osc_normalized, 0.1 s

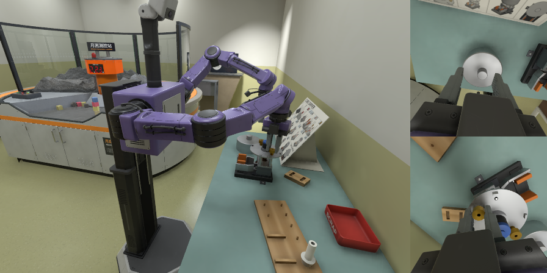R 566 -23 153, 0 0 -100, -94 34 0, 23. L 520 282 181, 0 0 -100, -1 -100 0, 56. Base. Camera 466 -782 507, -22 89 -40, 97 24 2

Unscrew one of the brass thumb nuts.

[-0.002, 0.002, 0.001, 0.001, 0.000, 0.005, 0.18, 0.000, 0.000, 0.000, 0.000, 0.000, 0.000, -0.20, 0.000, 0.000, 0.000]
